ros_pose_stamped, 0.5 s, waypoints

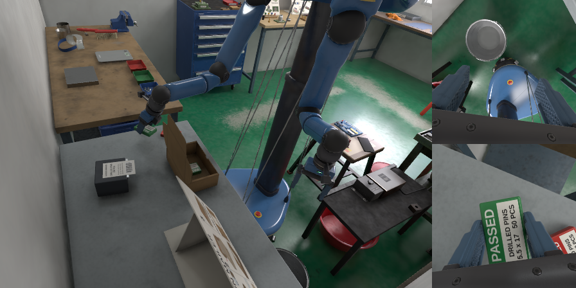R 625 -228 879, 21 -38 -90, -90 -44 -2, 56. L 274 426 916, 9 0 -100, 51 -86 4, 94. Base. Camera 975 703 1621, -50 -59 -64, -81 57 11
right_pose: {position: {x: 0.6247, y: -0.2280, z: 0.8790}, orientation: {x: 0.827, y: -0.516, z: 0.194, w: 0.110}}
right_gripper: {position: 0.0556}
left_pose: {position: {x: 0.2736, y: 0.4260, z: 0.9158}, orientation: {x: 0.963, y: 0.265, z: 0.044, w: 0.010}}
left_gripper: {position: 0.0940}
base: {forward: 0.0000, left: 0.0000, turn_left: 0.000}

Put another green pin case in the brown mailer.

right_pose: {position: {x: 0.5491, y: -0.1763, z: 0.9251}, orientation: {x: 0.899, y: -0.376, z: 0.212, w: 0.071}}
right_gripper: {position: 0.0458}
left_pose: {position: {x: 0.2737, y: 0.4263, z: 0.9160}, orientation: {x: 0.963, y: 0.265, z: 0.045, w: 0.010}}
base: {forward: 0.0002, left: -0.0001, turn_left: -0.001}
